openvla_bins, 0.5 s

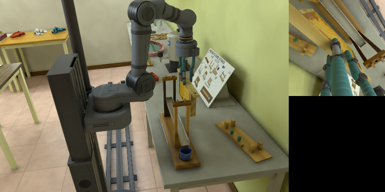R 208 -80 1200, 8 87 49, -99 12 -6, 36. Base. Camera 865, -7 -87 -49

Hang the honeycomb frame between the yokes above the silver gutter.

88 135 126 127 129 129 56 128 128 128
